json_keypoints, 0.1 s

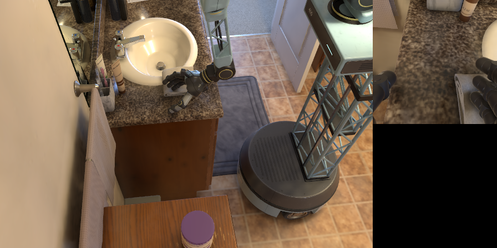R 709 17 48, 78 -5 -62, -5 -100 3, 118, tips 0 -72 176, 30 69 178, 0 70 178, -30 71 178. Camera 738 998 1177, -6 -59 -81, -99 10 -1
{"arm": {"points": [614.8, 23.3, 122.6, 711.7, 86.1, 46.0, 705.4, -52.1, 49.8], "thumb": [0.0, -71.8, 175.9], "index": [30.3, 69.1, 178.2], "middle": [0.0, 69.8, 178.1], "ring": [-30.3, 71.1, 177.7]}}

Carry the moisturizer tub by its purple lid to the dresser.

{"arm": {"points": [615.3, 22.6, 120.4, 712.1, 87.1, 45.3, 706.2, -51.2, 46.4], "thumb": [0.0, -72.1, 175.9], "index": [30.3, 69.5, 178.2], "middle": [0.0, 69.8, 178.2], "ring": [-30.3, 63.2, 178.8]}}
